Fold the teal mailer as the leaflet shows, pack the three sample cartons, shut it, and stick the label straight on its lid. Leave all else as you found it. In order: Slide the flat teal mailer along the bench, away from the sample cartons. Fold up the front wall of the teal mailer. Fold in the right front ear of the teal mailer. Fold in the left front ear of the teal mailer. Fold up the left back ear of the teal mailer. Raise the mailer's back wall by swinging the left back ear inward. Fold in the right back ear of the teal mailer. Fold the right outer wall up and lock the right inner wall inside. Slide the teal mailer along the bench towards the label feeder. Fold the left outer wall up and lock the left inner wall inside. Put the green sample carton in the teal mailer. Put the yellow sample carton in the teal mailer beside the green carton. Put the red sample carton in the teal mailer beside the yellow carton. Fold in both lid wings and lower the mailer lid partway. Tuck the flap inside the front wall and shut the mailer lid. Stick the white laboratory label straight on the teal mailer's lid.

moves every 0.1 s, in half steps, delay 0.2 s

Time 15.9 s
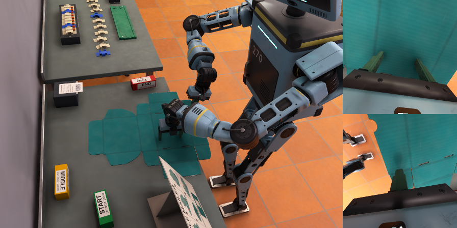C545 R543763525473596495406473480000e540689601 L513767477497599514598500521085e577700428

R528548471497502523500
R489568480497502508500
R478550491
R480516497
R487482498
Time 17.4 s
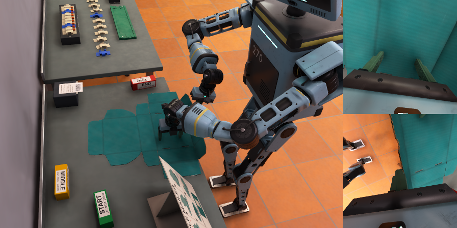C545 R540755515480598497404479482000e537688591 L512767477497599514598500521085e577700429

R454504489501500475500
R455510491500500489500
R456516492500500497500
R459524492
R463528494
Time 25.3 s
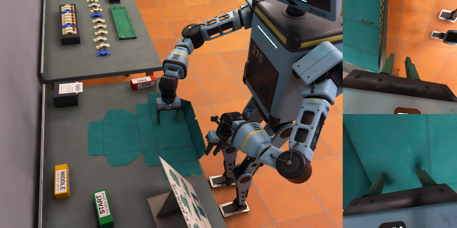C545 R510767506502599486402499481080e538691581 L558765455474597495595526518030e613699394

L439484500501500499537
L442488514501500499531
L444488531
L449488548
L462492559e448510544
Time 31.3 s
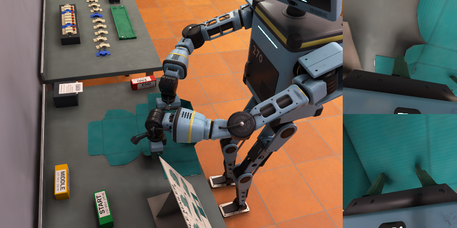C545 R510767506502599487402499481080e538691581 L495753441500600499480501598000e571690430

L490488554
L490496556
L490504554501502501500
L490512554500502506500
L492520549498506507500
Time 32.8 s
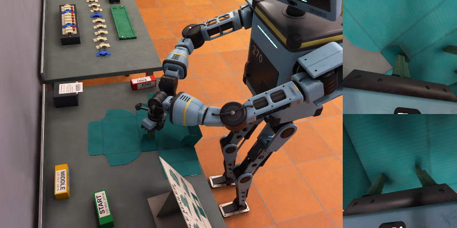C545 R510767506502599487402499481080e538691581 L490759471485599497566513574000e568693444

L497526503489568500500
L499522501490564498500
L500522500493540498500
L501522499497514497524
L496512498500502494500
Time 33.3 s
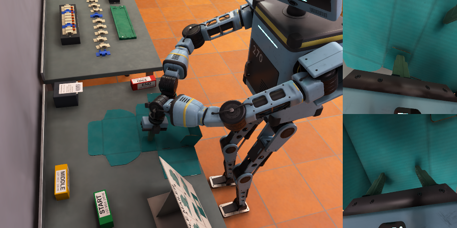C545 R510767506502599487402499481080e538691581 L489764472481598497596519521000e568693445

L494502500500500492540
L503496503499500490530
R499502499500500500500 L499502499500500503500
L494504497
L494504494500498503500
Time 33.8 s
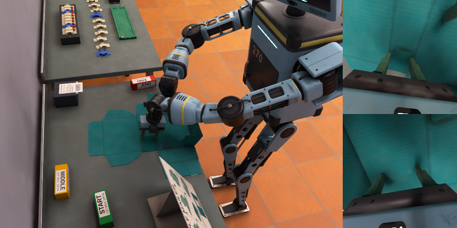C545 R510767506502599487402499481081e538691581 L488763472484599497597516518049e566690448

hold
R500502500
hold
L503502500
L507496502502500496500
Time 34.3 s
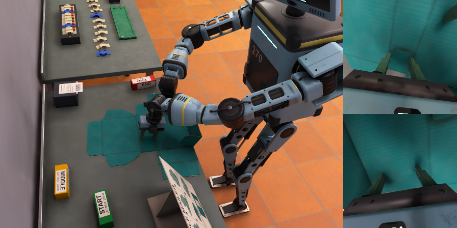C545 R510767505502599487402499481081e538691581 L487763471482598497597518519049e567691447

L510488502502498493524
L506482500502498493500
L503482497502500493540
L504482490502500493532
L505484482502500493522
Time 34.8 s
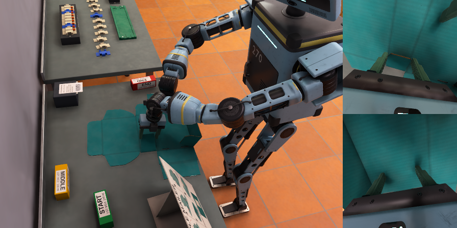C545 R510767505502599487402499481081e538691581 L488760471486599498597514519071e566690446

L508488462503500492500
L511490448502500490500
L518492444502500487500
L522494454500500486500
L516500473
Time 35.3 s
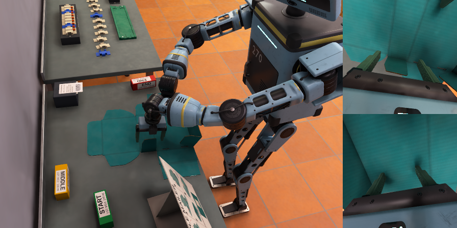C545 R510767505502599487402499481081e538691581 L490755463493600500598507519100e566687441

L506502492
hold
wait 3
L501504501
hold
hold
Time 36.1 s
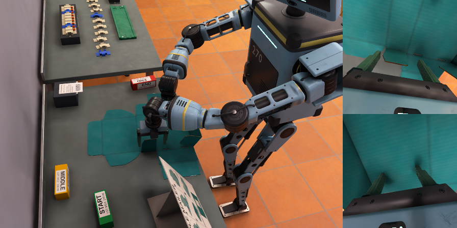C545 R510767505502599487402499481081e538691581 L493754458498600500598502520100e567687438

hold
R500510500 L513492502500500494500
R500516500 L524482502502502487500
R501518501 L534472504503502483500
L542468507503500480504
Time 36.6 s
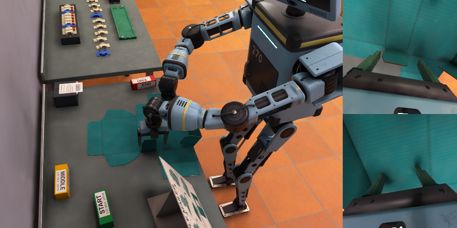C545 R510767505502599487402499481081e538691580 L494754458500600500598500519100e567687437

L556466510503500475500
L566468511505500473504e508498473
L578482512505500473500e515508466
L583498512503500475500
L580516512503500477500
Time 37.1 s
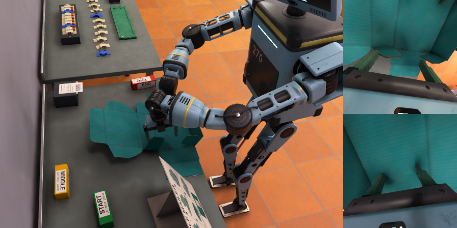C545 R510767505502599487402499480081e538691580 L507743461518598504597482518110e569686430

L569532509502500482500
L556544507
L542548504502500490489
L520546498500500503500
L499538496498500513487
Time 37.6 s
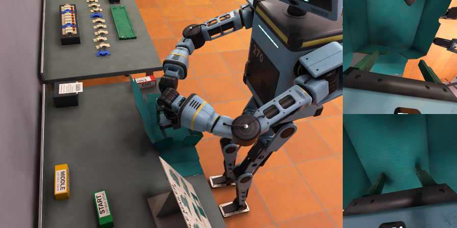C545 R510767505502599486402499480081e538691580 L524745464527596505595473518108e576693423

L487528493498498510500
L492524494499498501491
L487526493497498500500
L490524496497500503491
L486526494498500507500
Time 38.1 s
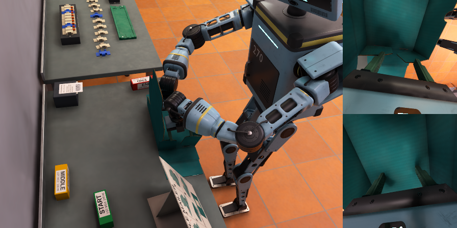C545 R510767505502599487402499480081e538691580 L524749464519598504596481518076e578694421

L490524496500500508492
L487528495498498513500
L490526496497500514500
L492528494497500508500
L494530494
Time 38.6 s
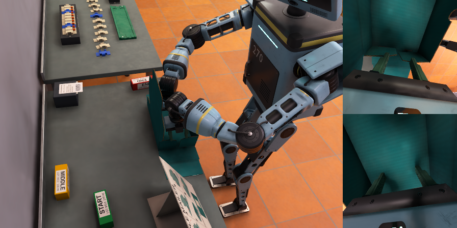C545 R510767505502599487402499480081e538691580 L521750463511599502598489519057e579695420

hold
hold
R497466503494500503480 L497530494
R496416507490500507460
R488386520484500512500
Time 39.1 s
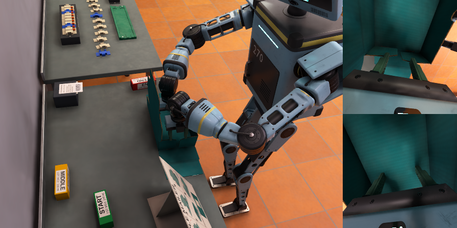C545 R510767505502599486402499480081e538691580 L521750463506600501598494518056e580695419

R489402544483502514460e498456596
R483438577476506515473e520472628
R475470604467508512467e545488648
R459492622464506506500
R442500619467502501500
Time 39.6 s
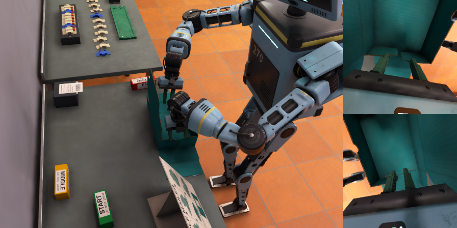C545 R508744518490594469403484484014e538682603 L521750463506600501598494518056e580695419

R422504586476498492500
R407506553485494484500
R409510529490492484500
R423516512495494489500
R438524496499494490500
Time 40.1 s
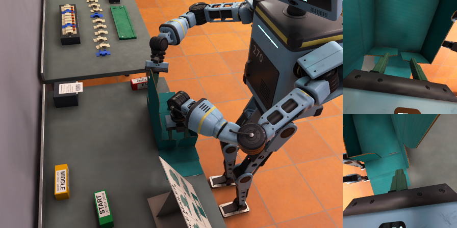C545 R489743542495585448402486487000e547682624 L521750464506600501598494518056e580695419

R442526489500494492500
R442526486499496493500
R454540483500500497500
R478568471500506506500
R506574466500510511500e514532497
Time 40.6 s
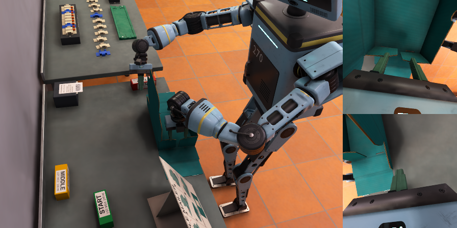C545 R474749540505584446402494482000e539685604 L521750464506600501598494518057e580695419

R535546470494508511500
R547516483493510513500
R548508495495516521500
R545504504498518527500
R545504501501518527500
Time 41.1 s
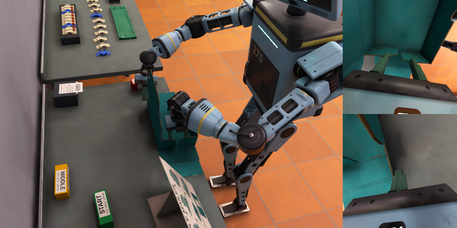C545 R480760534491581443402483490000e543691606 L521750464506600501598494518056e580695419

R541504491505514523500e515484539
R537504481511510520500e507492516
R533502477514508520500e508512503
R533506465525502506500e489510474
R529506455543494487500 L497530494
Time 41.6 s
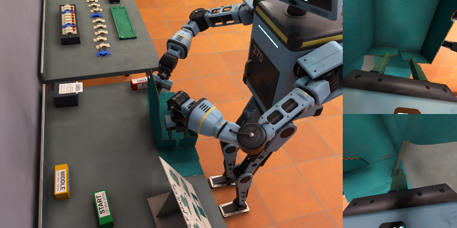C545 R492760532465578449408460501000e549689621 L521750464506600501598494518056e580695419

R531506445559488474500
R532506447563490473500
R527502444548496495500
R514500439525500523500
R494502439508502537500
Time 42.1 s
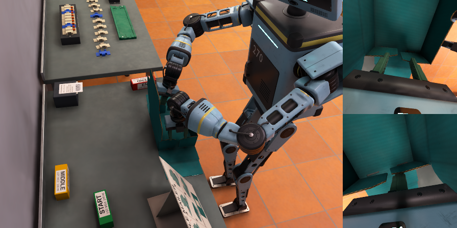C545 R502760519474596488406472481000e538687597 L521750464506600501598494518056e580695419

R474502444498502535500
R461502451495500530500
R456502457494500525500
R464502468495500515500
R481502483
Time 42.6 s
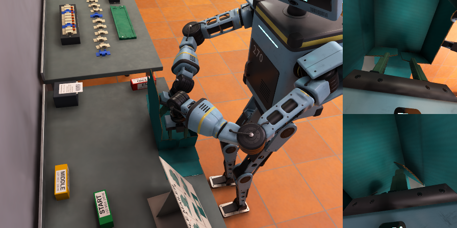C545 R498760506449585489417447482000e538691586 L521750464506600501598494518057e580695419

R508480503502500490500e490480507
R538450522505500473510e481460529
R551438545501510463509e486458552
R550444563494524459515
R542454579485538459500
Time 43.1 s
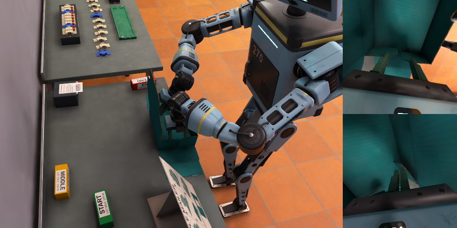C545 R502751508458590490411456485008e536685588 L521750464506600501598494518057e580695419

R539466587480548459519
R533484593480554461500
R526502594482558464508
R521520594485560467500
R518530594485560470508
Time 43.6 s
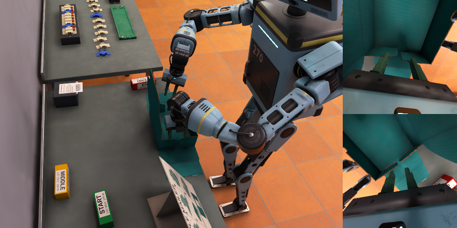C545 R511743529483598486404487525035e540683607 L521750464506600501598494518057e580695419

R516536595485562470500
R515536594485560470508e553494579
R514536592485560470500e555488575
R514534592485560470508e558486566
R512532591485560470500
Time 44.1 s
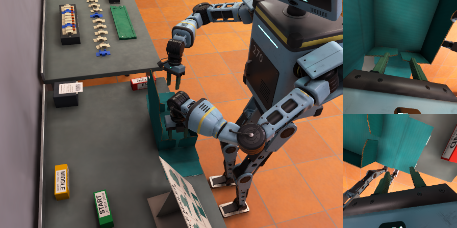C545 R516751555501597477434518573052e553685630 L521750464506600501598494518056e580695419

R511534592486560471500
R507526562489540480500
R501512527495518491500
hold
hold
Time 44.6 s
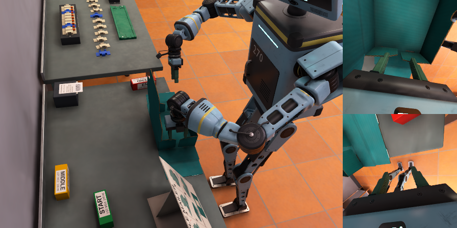C545 R520758576508592463480538590060e567681645 L521750464506600501598494518057e580695419

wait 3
R496502498
hold
hold
R500544497 L496528493498496507500
R503582494501498499500 L493528493497492514500
R503592494 L496528493498492510500
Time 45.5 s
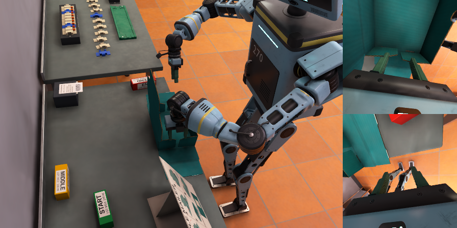C545 R519759576508592463480538590060e567682645 L520750464505600501598495518057e580695418

R496576493 L499530493499496501500
R486544488
R479512484
R482488484503502500500
R490476484506502500500
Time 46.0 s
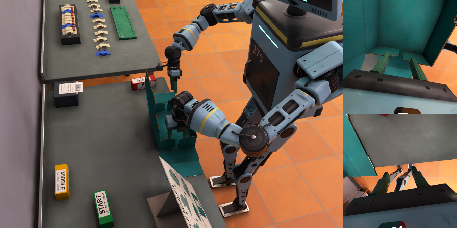C545 R519777574509593463479538590060e565691638 L520750463498600500598502521057e582695417

R496462490511500503500
R499450493517498503503e487472507
R500438489520500503500e482470504
R500432480520500503506e480474497
R502424468524500505500
